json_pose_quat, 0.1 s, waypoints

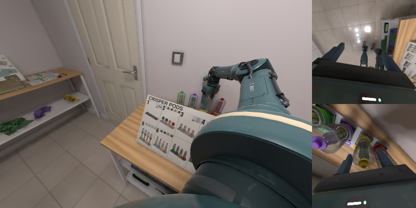R 324 -740 153, -1 0 -100, -31 -95 0, 71. L 473 236 385, 0 0 -100, 0 -100 0, 110. Base. Head -41 36. Camera 96 -58 571, 61 -53 -59, -66 -75 0
{"right": {"position": [0.324, -0.740, 0.153], "rotation": [0.001, -0.988, 0.155, 0.004], "gripper": 0.071}, "left": {"position": [0.473, 0.236, 0.385], "rotation": [0.000, -1.000, 0.000, 0.000], "gripper": 0.110}, "base": [0.000, 0.000, 0.000], "head": [-0.716, 0.625]}

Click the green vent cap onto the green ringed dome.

{"right": {"position": [0.322, -0.738, 0.197], "rotation": [-0.001, -0.988, 0.153, 0.002]}, "head": [-0.718, 0.625]}
